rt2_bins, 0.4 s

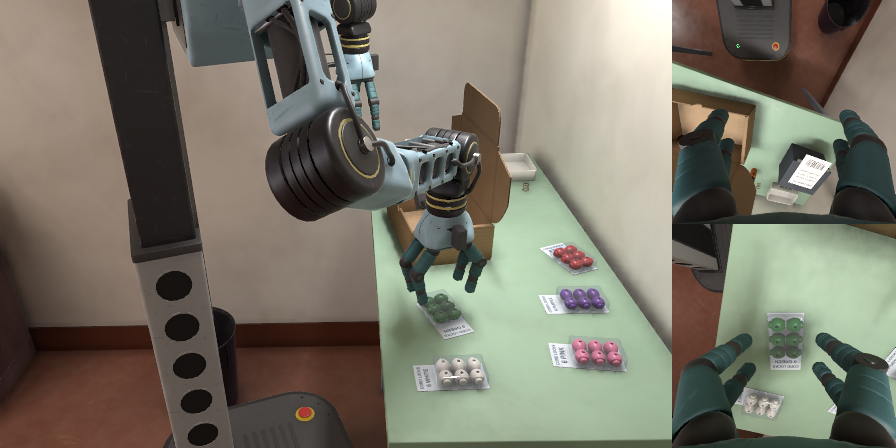R 289 -257 58, 0 0 -100, 100 2 0, 65, tips 19 -41 131, 19 41 131, -19 41 131, -19 -41 131. L 310 182 197, 0 -1 -100, -1 100 -1, 112, tips 19 66 131, 19 -66 131, -19 -66 131, -19 66 131. Base. Camera -101 -964 600, 26 84 -48, 95 -32 -4

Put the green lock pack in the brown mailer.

0 128 128 107 128 128 128 105 128 128 128 128 128 128 128 128 128 128 128 128 128 128 128 128 128 128 0 128 128 128 128 128 128 128 128 128 128 128 128 128 128 128
